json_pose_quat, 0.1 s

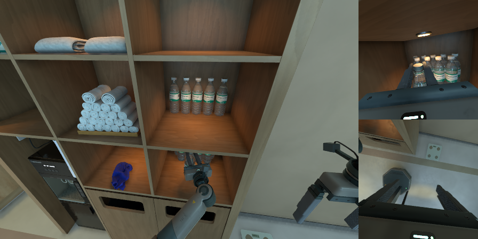R 384 -385 1204, 0 0 -100, 0 -100 0, 128. L 740 3 1102, 96 28 2, 28 -96 1, 32. Base. Head 6 29. Camera 146 6 1639, 87 9 -48, 10 -99 0
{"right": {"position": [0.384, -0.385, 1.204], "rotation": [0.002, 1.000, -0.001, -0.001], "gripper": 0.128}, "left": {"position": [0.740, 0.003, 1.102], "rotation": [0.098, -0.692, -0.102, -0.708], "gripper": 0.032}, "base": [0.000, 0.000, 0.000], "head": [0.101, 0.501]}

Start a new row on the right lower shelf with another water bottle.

{"right": {"position": [0.383, -0.385, 1.204]}, "left": {"position": [0.802, 0.031, 1.098], "rotation": [0.158, -0.677, -0.166, -0.699], "gripper": 0.024}}
